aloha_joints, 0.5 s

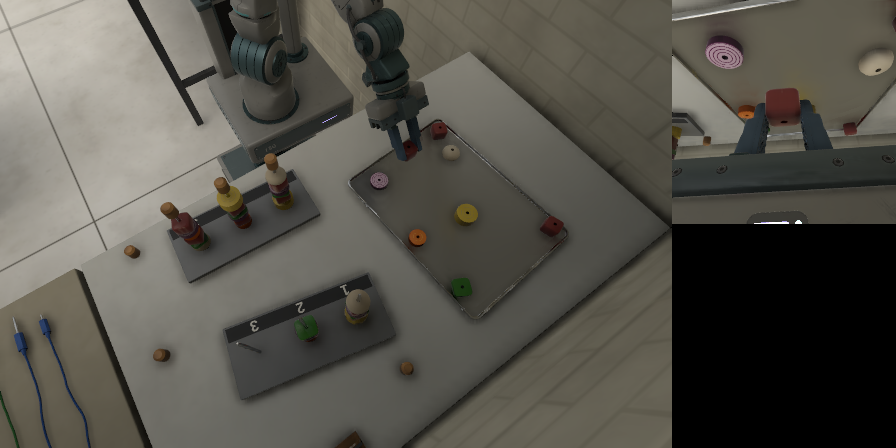R joints 58 -10 74 127 2 21 14, 501 134 88, 60 3 -80, -6 100 0, 30. Torso joints 352. Base. Camera 804 -213 712, -35 20 -92, 51 86 -1
[1.006, -0.180, 1.287, 2.210, 0.028, 0.360, 0.245, 0.28, 0.352, 0.000, 0.000, 0.000]

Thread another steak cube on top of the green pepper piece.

[1.011, -0.046, 1.096, 2.032, -0.045, 0.489, 0.127, 0.26, 0.352, 0.000, 0.000, 0.000]
